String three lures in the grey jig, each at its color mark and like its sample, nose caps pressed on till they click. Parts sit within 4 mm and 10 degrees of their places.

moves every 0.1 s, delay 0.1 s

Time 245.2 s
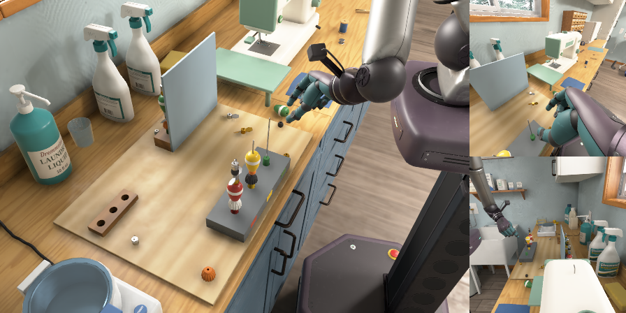C544 R531633427444582512519499598023t515520624i515574626m507544574r490541565l478540559e565518438

R518548550501527504500r500499501e446542512
R515553550501527504500l501499501e443550514
R512556548501526504500e446555517
R511556548502525504500e452556518
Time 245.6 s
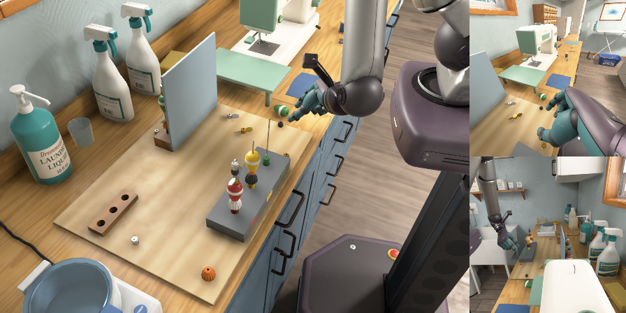C544 R535648443446580528545500589023t515520624i515574626m507544574r490540566l479539560e548532442

R508554545502523504500e460555519
R506550541502520503500
R502541532502515503500
R499531524501510502500
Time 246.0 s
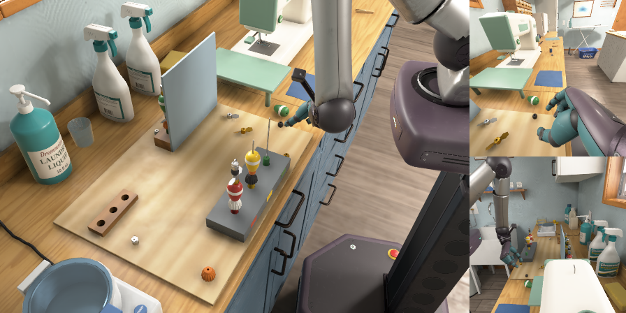C544 R537665457451577542565500576023t515520624i515574625m507544574r490540566l479539560e537547447

R498519514
hold
hold
hold
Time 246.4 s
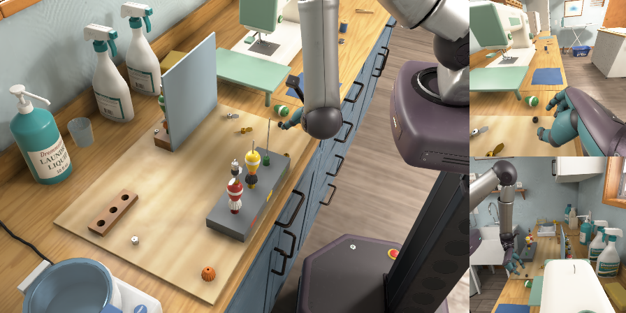C544 R536669459452576543567500574023t515520624i515574626m507544574r490540566l479539560e535552449

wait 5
R501500500
hold
hold
R498502503t500505500i500494500
R495504507
R491509511t500505500i500494500
R489513514t501500500i500498500
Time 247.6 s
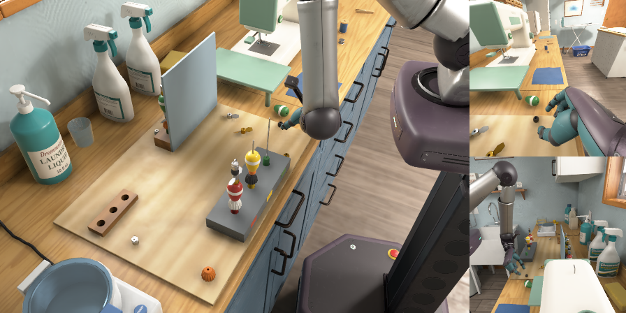C544 R535670460452577543567500574016t515525624i515568626m507544574r490540566l479539560e535553449

R489514513t501504499i501494499m499500499r500500499l500500499
R491513511500500500500t500502500i500498500m499500500r500501500l501500500
R495509507t500503499i500496499l500500499
Rt499500500i499501500m500500501r500500501l500500501
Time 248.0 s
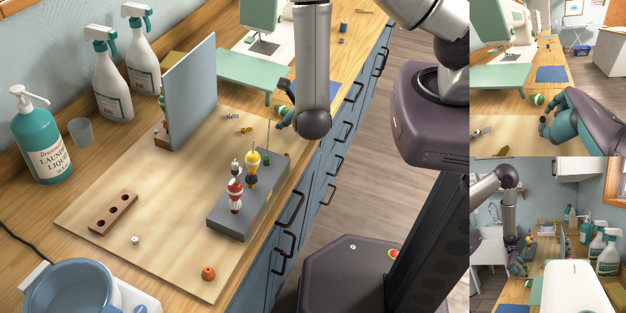C544 R532674464452577543567500574011t515528624i515565625m506543574r490541566l479539559e533556451

hold
hold
hold
Rt500503500i500496500
hold
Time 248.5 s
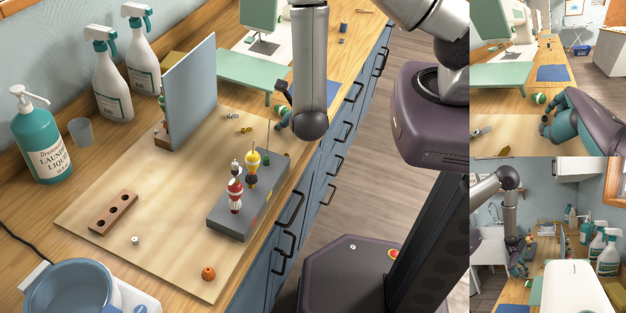C544 R531675464452577543567500574011t515528624i515565625m506543574r490540567l479539560e533556451

Rt500504500i500495500
Ri500495500
Rt500503500i500495500
Rt500503500i501495500
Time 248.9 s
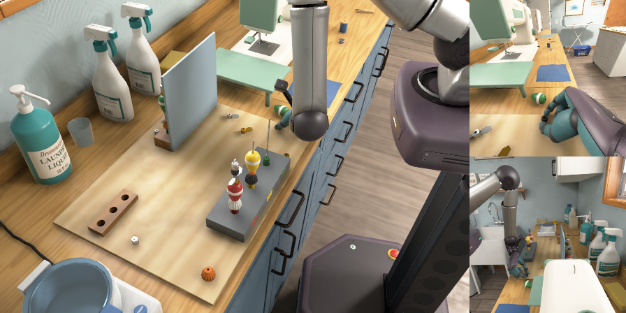C544 R531675464452577543567500574005t515532624i516560626m506543574r490540567l479539560e533556451

Rt500501500i500497499r500500499l500500499
Rt501504499i501494498m500500497r500500497l500500498
R501496499i501495498l501500497
R500490498500499500500t501507498i501494498m500500497r500500497
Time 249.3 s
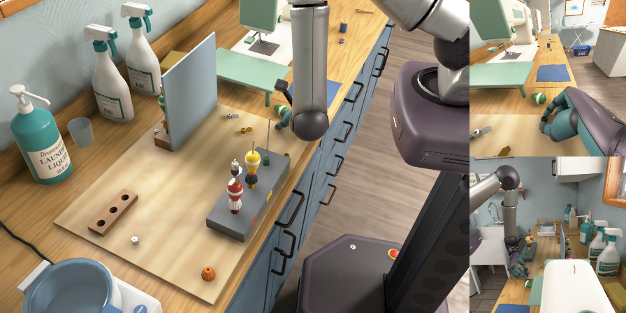C544 R531675464452577543567500574004t515532624i516558625m506544573r490540565l478539559e533556451

R500481491500495500500m500500497r500500497l501501497
R498471480500490500500m500500497r500500497
R497464468500484500500t500506499m500500497l500500498
R496461459500480500500m500500497r500501498l500501498
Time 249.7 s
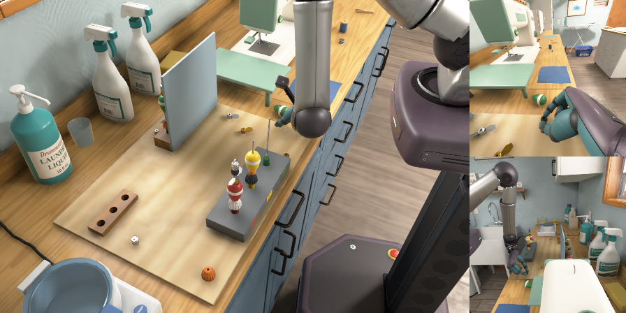C544 R531667459449577539561500579004t515532624i516558625m506544569r490540561l479540555e536549448

R495461454500477500500e515468475
R496462452500476500500e517469476
R496462452500475500500
R497460454500475500500
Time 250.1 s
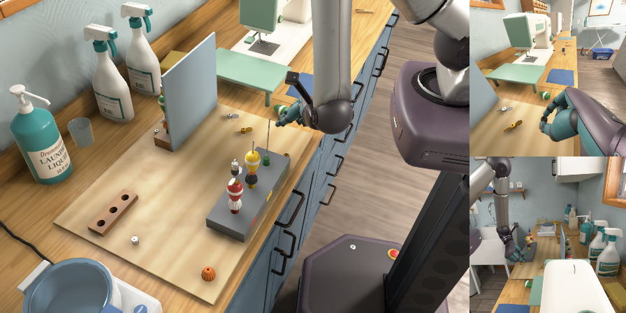C544 R529657446442577528543500590004t515532624i516558625m506544567r490541560l479541554e541539441

R499458456500475501500
R501456458500475501500
R501455460500474501500
R499455461500474500500
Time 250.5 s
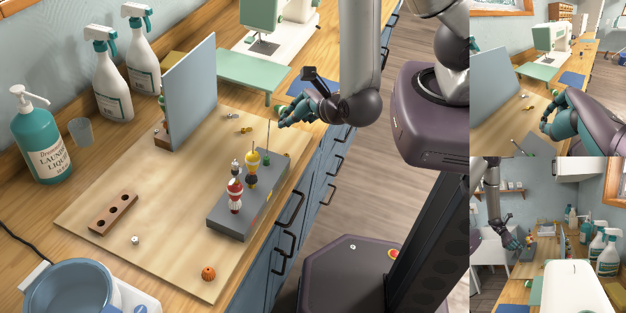C544 R528643430437577509515500599004t515532624i516558625m506544567r490541560l479541554e552527435

R494458461500474500500
R486464461500475500500
R477472460500475500500
R469480460500476500500e520490504
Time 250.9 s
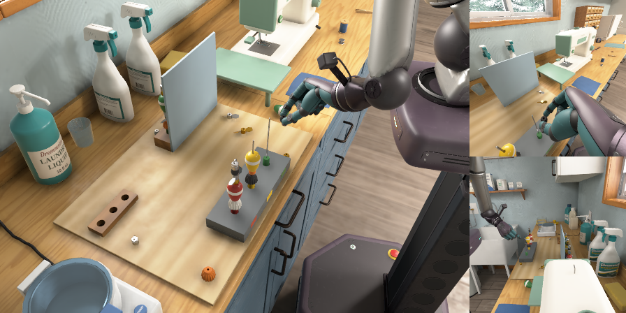C544 R525632418437577493488500599004t515532624i516558625m506544567r490541560l479541554e567516434

R467488466500480500500
R470496475500486501500
R479500484
R488501492500496501500
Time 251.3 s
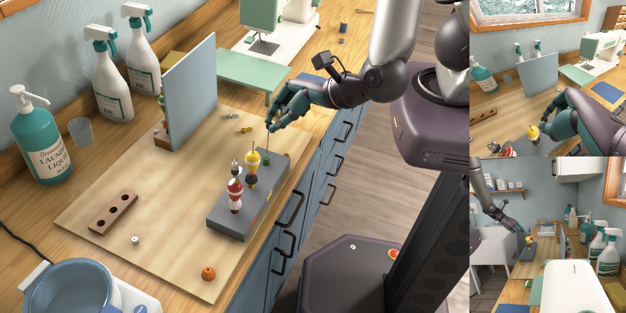C544 R516629409439577482472500596004t515532625i516558625m506544567r490541560l479541554e567517435

hold
hold
hold
hold
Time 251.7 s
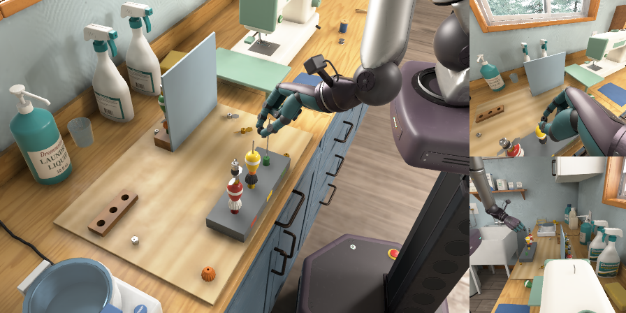C544 R514629407439577481470500595004t515532625i516558625m506544567r490541560l479541554e566517435

Rt501507498i501495499r500501499
hold
hold
hold
R498501499
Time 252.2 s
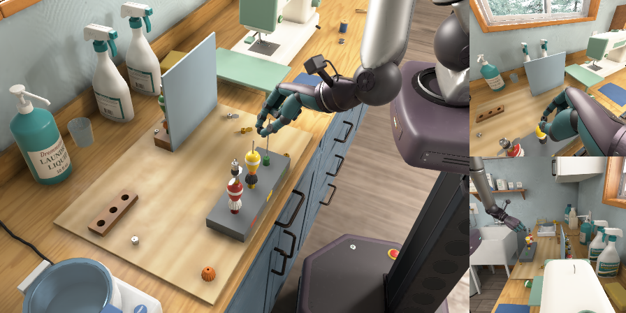C544 R514629407439577481470500595003t515533624i516558626m506544567r490542559l479541553e566517435

R494502498
R491503496
R491503496
R493504497
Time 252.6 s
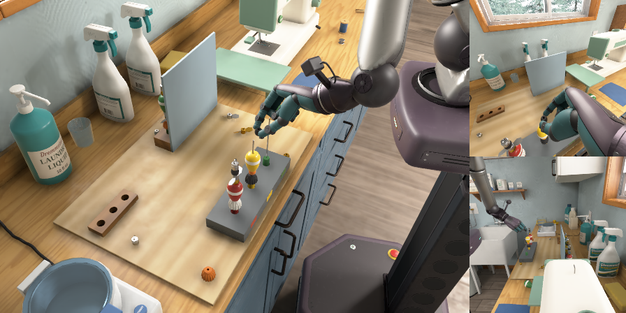C544 R511630406439577481470500595003t515533624i516558626m506544567r490542559l479541553e564519435

R496505498
R499507500
R501508500
R502509501
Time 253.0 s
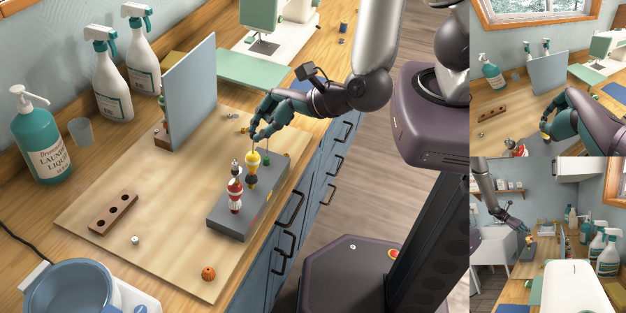C544 R510632405439577481470500595003t515533624i516558626m506544567r490542559l479541553e561521435

R502511501
R501516501
R501521501
R501521501
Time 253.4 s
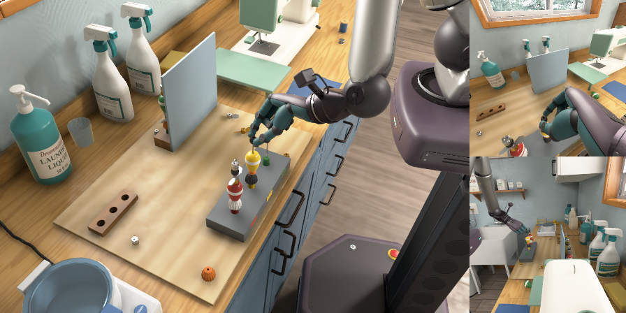C544 R510637405439577481470500595003t515533624i516558626m506544567r490542559l479541553e555524434

R502518500
R502511501
hold
hold
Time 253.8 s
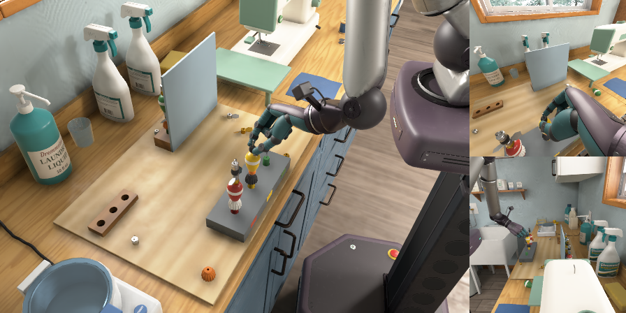C544 R510641405439577481470500595003t515533624i516558626m506544567r490542559l479541553e551528433

hold
hold
Rt500503499i500497499
R502498501t500499500i500499500
R505493502t500498500i500502500
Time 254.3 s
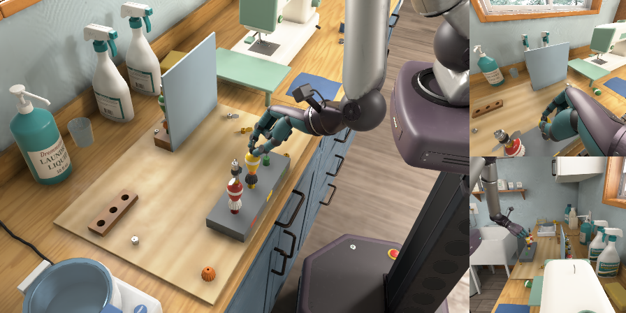C544 R510641405439577481470500595004t515532624i516559626m506544567r490542559l479541553e550528432

R508487502t500496500i500504500
R511479502500499499500t500494500i499508499m500500502r500500502l500499501
R512473504t500496500m500499503l500500502
R509472515500498498500t500499500i499504500m500499504l500500503
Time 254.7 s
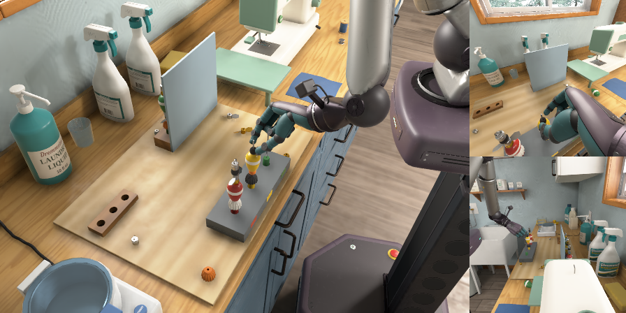C544 R513637406439577481469500595013t515527624i515566625m506544568r490542560l479540554e557523433

R505475528500497498500t500501500m500499504r500500502l500500503
R500480546501496497500i500499500m500500502
R497486559501495496500m500500502r499500502l500500502e556476522
R497498567502495495500m500501502r499500502l500500501e543485524
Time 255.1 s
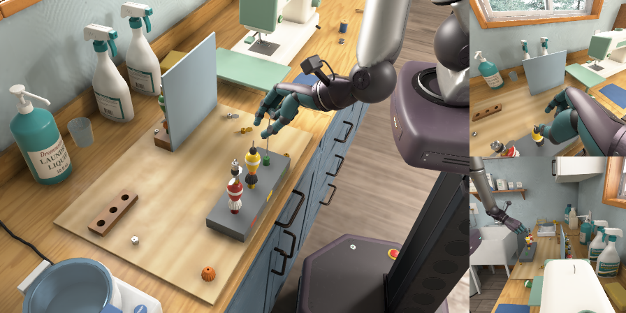C544 R513631414442578479467500594012t515527624i515567626m506543572r490542562l478540557e573514439

R498511569502495495500
R500525567502495495500m500501502r500500502l500499501
R501536563502495495500
R503545557502495495500r500499501l501499501
